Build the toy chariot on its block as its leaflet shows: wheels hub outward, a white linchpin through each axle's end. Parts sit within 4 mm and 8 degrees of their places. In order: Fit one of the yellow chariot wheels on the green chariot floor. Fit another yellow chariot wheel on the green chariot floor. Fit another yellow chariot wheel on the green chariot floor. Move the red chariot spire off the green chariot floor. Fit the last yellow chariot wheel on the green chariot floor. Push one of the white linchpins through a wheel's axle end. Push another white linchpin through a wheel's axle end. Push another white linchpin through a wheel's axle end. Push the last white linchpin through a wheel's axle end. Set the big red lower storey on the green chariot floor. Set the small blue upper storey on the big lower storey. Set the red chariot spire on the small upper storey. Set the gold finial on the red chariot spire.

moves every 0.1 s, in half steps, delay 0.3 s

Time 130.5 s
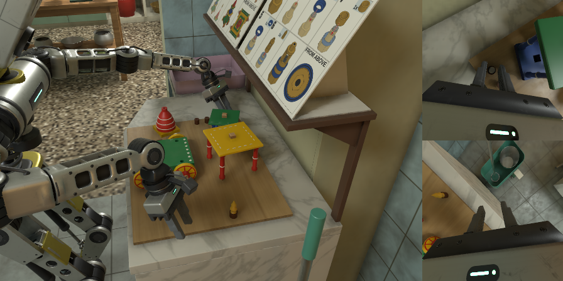C535 R484660387532594490468500405036e410598348 L517684558548582469446500416026e422624556

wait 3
L500490500
L500480500
L500470500
L499462496
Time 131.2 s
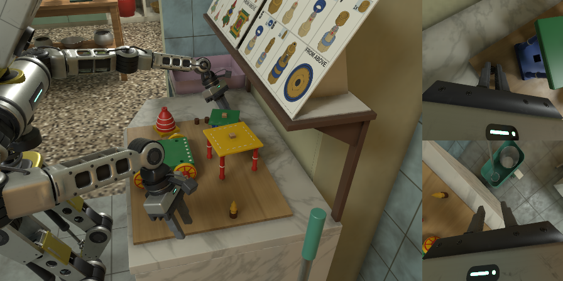C535 R484660387532594490468500405036e410598348 L517684558548582469446500416012e422624556

L492442489500504498500
L483422475502510498500
L467412451502516498500e465434547
L453412422502520498500e461430545
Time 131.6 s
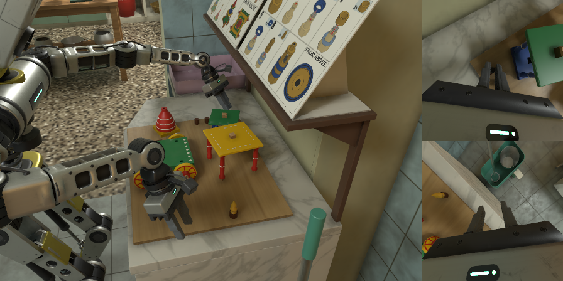C535 R484660387532594490468500405036e410598348 L517676557548582469446500416012e421620559

L446432401500524498500
L444456387498528500500
L443486378497528504500
L442500374497526504500
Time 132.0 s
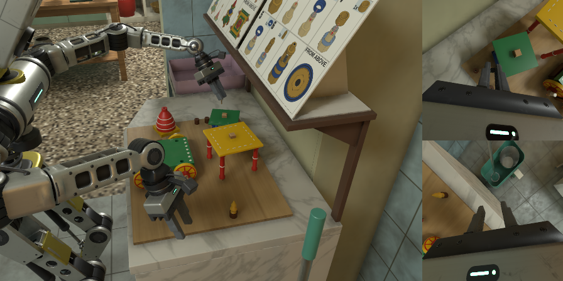C535 R484660387532594490468500405036e410598348 L510658544547581465437503423012e414607569

L440504372497526504500
L440500374497526504500e515482480
L444500374497526504500
L448504373498526502500
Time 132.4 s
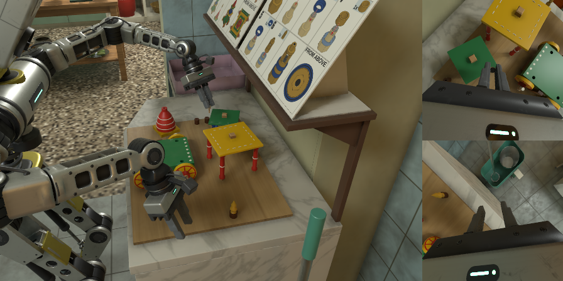C535 R484660387532594490468500405036e410598348 L497655518538581456423502437012e411602571

L461514371500528502500
L473522369498528500500
L479528368498528500500
L483532372500526498500
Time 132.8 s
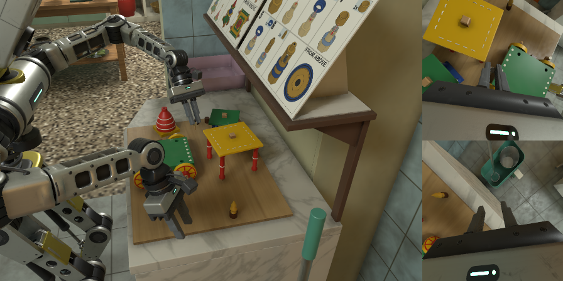C535 R484660387532594490468500405036e410598348 L486655491527582449412499453012e415599566

L484538390502522498500e539518417
L488544415500518498500e528524431
L493542452500512500500
L497534481
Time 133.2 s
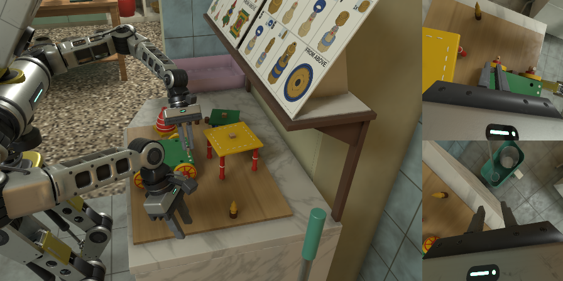C535 R484660387532594489468500405036e410598348 L482662463516582445404500471012e426603550

L501522496
L500514498
L500506500
hold
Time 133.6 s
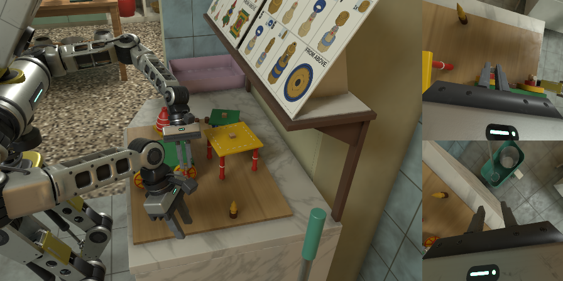C535 R484660387533594490468500405036e410598348 L481670454512582444402500478012e430608539

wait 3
L500502500
L500504500500500498500
L500508500
L500508500
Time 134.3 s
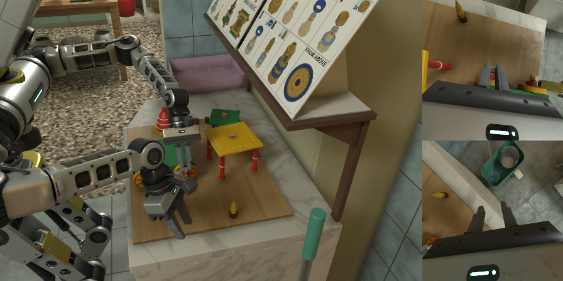C535 R484660387532594490468500405036e410598348 L481671454512582444402500478012e430609539

L500510500
L500510500
L500510500
L500510500
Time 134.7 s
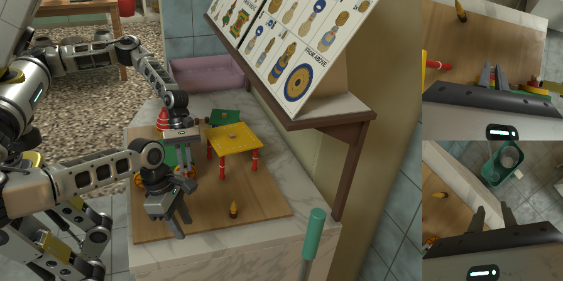C535 R484660387532594490468500405036e410598348 L481672454513582444402501478012e430609539

L500510500
L500510500
L500510500
L500508500
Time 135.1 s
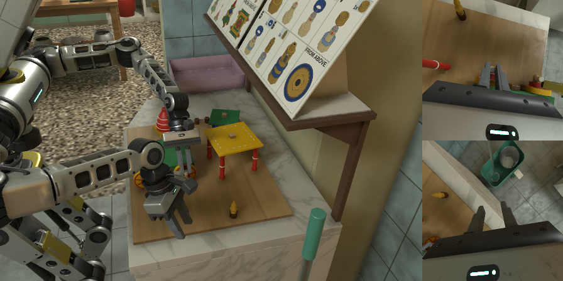C535 R484660387532594490468500405036e410598348 L481675454513582444402500478012e430611539

L502506500
hold
hold
hold
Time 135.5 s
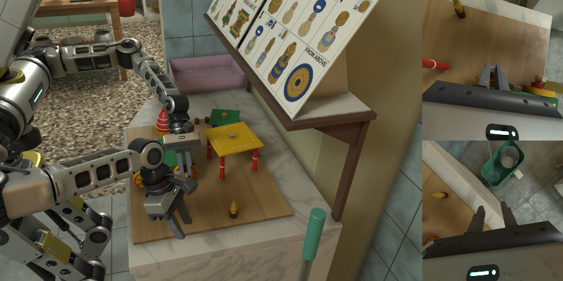C535 R484660387532594490468500405036e410598348 L481677454513582444402501478012e430612539

hold
L500502500500500500510
L500502500500500500507
L500500500
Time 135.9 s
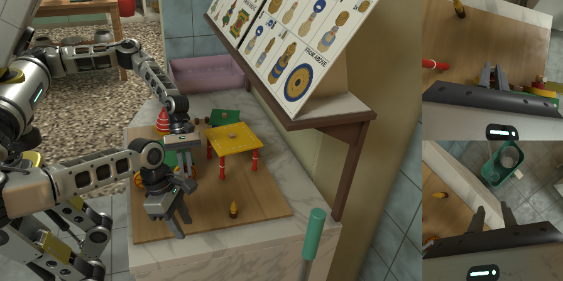C535 R484660387533594490468500405036e410598348 L481677454513582444402501478012e430612539

hold
hold
hold
L499486506
L500470512
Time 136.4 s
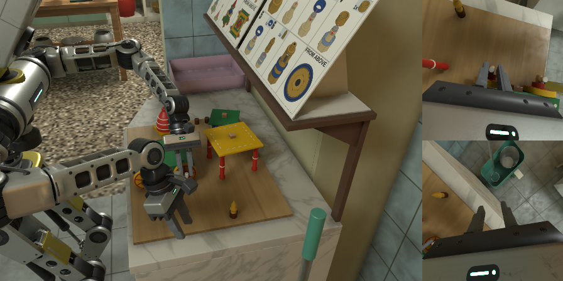C535 R484660387532594490468500405036e410598348 L481677454513582444402501478019e430612539

L511452522498498498500
L524438530494496497504
L544422543491494495500
L563416554489492494513
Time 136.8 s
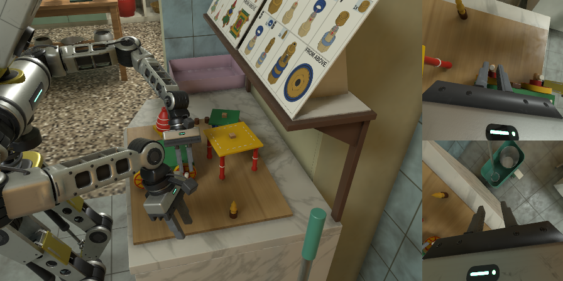C535 R484660387532594490468500405036e410598348 L481673456513582444402501478019e430610540

L580430562487490494500
L591450568486490496500
L595468571488490498500
L592478564490490499500
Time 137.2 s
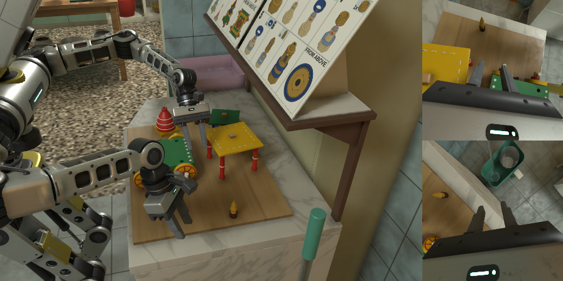C535 R484660387533594490468500405036e410598348 L492656466520577439404503473036e428606546

L574488549494494501500
L552494532496496501500
L530504517
L515508506
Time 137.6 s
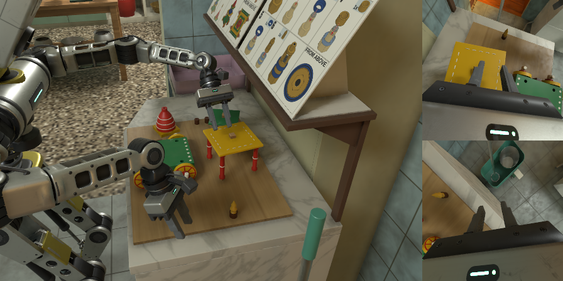C535 R484660387533594490468500405036e410598348 L511650480525571435406502466036e429610543

L506508501500500500500
hold
hold
hold
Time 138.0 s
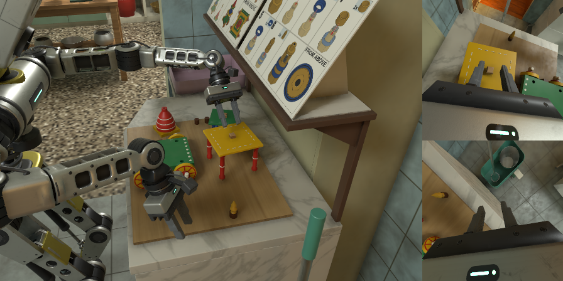C535 R484660387532594490468500405036e410598348 L516650484525571434406500465036e432612533

L502512498
L503526496
L501534494
L501532494500498500500
L501526496
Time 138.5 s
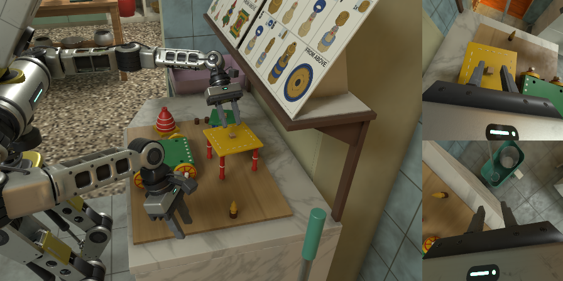C535 R484660387533594490468500405036e410598348 L517651484525571434406500465036e432613531

L502516500
L500506500
hold
hold
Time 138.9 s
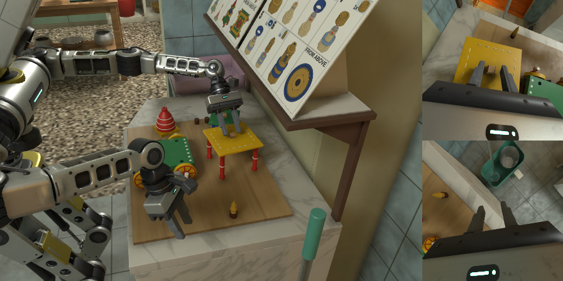C535 R484660387532594490468500405036e410598348 L517658483525571434407500464036e432616530

L500500500500500500472
hold
hold
hold
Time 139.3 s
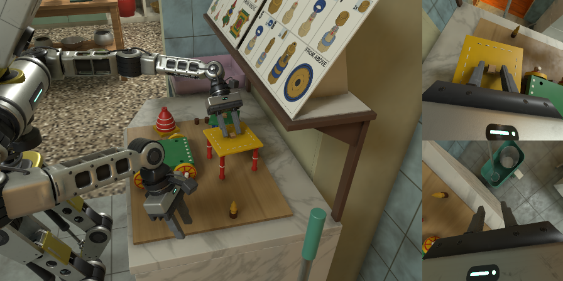C535 R484660387532594490468500405036e410598348 L517659483525571434407500464036e432617530

hold
hold
hold
hold
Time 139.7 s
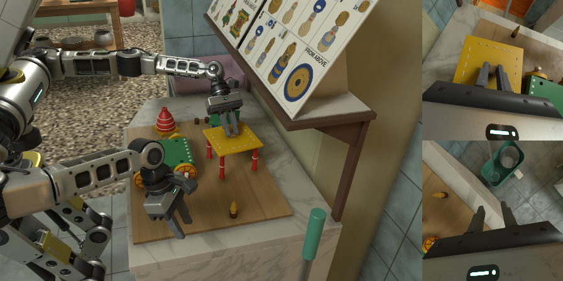C535 R484660387532594490468500405036e410598348 L517659483525571434407500464018e432617530

hold
L498500498
hold
hold
hold
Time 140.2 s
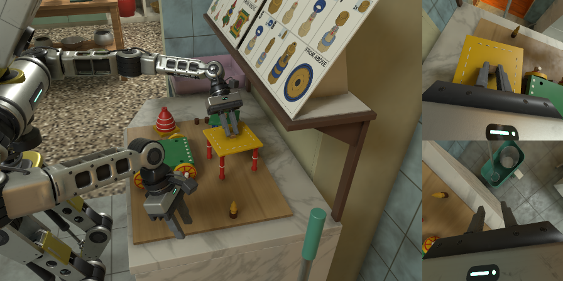C535 R484660387532594490468500405036e410598348 L517659483526571434407500464018e432617530

L500490500
L496478499
L484458502501500496500
L467446503501500494500
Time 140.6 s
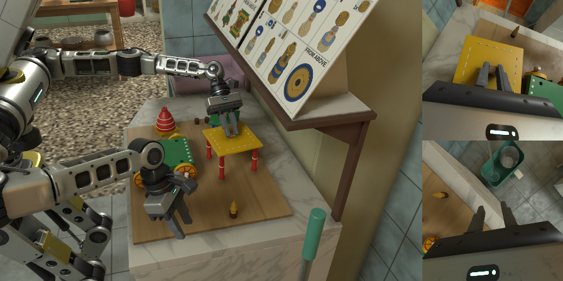C535 R484660387532594490468500405036e410598348 L517659482525571434407500464018e432617531

L451434505503504492500e475452583
L437424505505510493500e468444576
L421426502502512498500e465448570
L411438501499514504500
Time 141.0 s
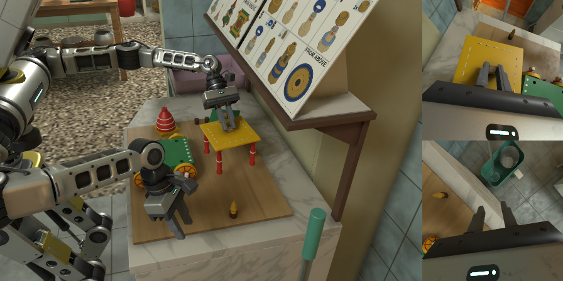C535 R484660387532594490468500405036e410598348 L513651482527571435407503464018e430612540

L402460495497512506500
L394482490495508505500
L391500488495506505500
L391508486497506504500
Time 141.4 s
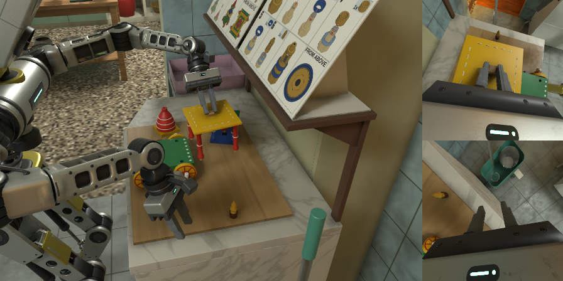C535 R484660387532594490468500405036e410598348 L497637483524571434404505471018e423602556

L397510485499506504500e462486539
L405508486
L431510490500504502500
L460516494
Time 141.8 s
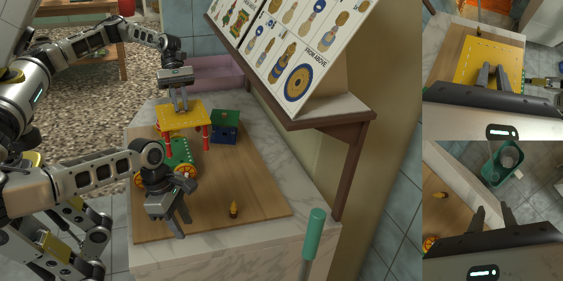C535 R484660387532594490468500405036e410598348 L475635481519570431403502475018e413600569

L484520498
L496516499
L500508500
hold
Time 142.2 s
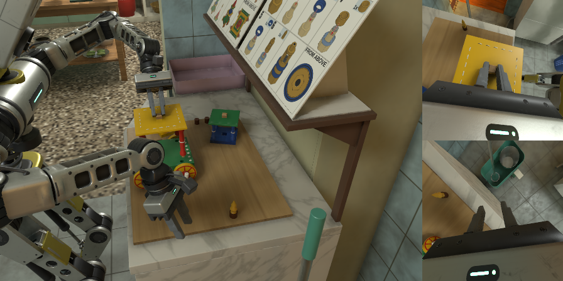C535 R484660387532594490468500405036e410598348 L460638478517570431403501478018e407598574

hold
hold
L500500500500500502500
hold
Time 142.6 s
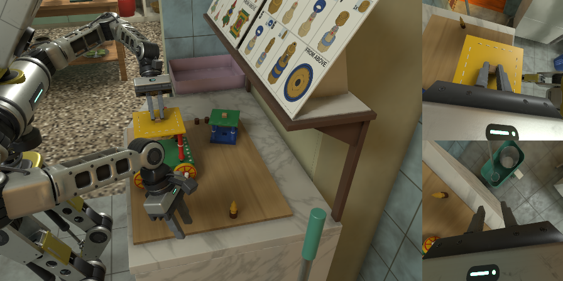C535 R484660387532594490468500405036e410598348 L459640478516570431402501478018e408599574

L502504500
L500508500
L500510500
L500510500
L500510500
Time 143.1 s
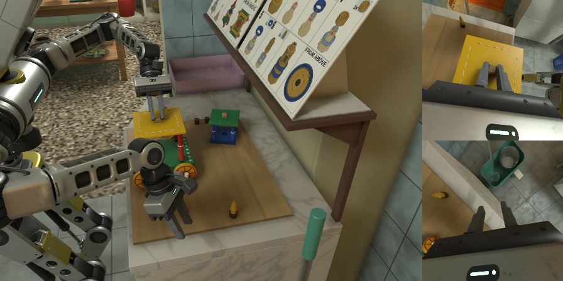C535 R484660387532594490468500405036e410598348 L459641478516571431402500478018e408599574

L500510500
L498506500
hold
L500500502
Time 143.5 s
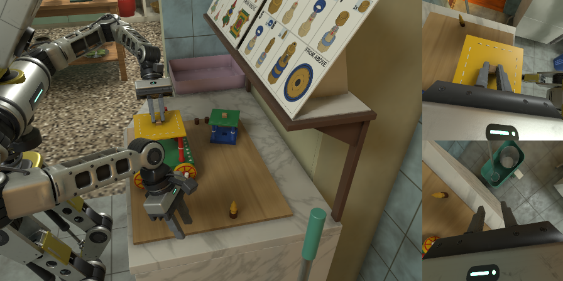C535 R484660387532594490468500405036e410598348 L459643478516571431403500478018e408600574

hold
hold
hold
L500500500500500500510
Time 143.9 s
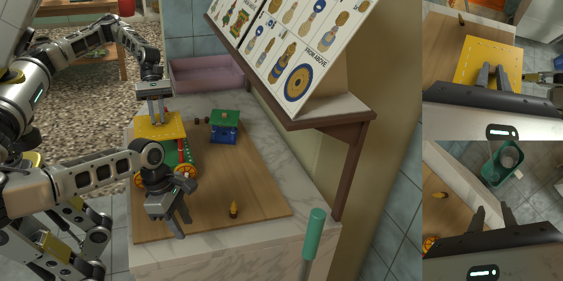C535 R484660387532594490468500405036e410598348 L459644478516571431402500478018e408601574

hold
hold
hold
L500500500
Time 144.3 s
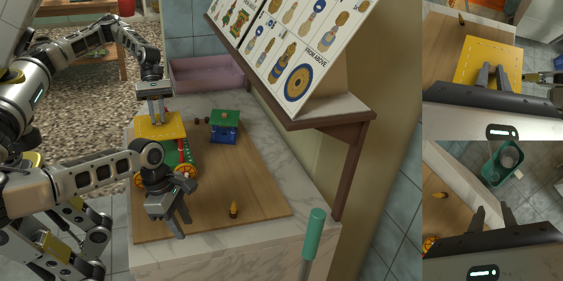C535 R484660387532594490468500405036e410598348 L459644478516570431402500478028e408601574

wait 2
L499486506
L502472514500498500500
L526470532504484503500
L555480551507466505500
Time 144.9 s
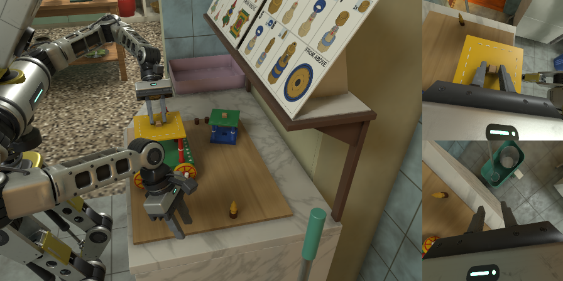C535 R484660387532594490468500405036e410598348 L459644478515571431402500478028e408601574

L583494567511450508500
L599504579513442510506e502464486
L602516586515438510500e511466477
L602528588517436511508
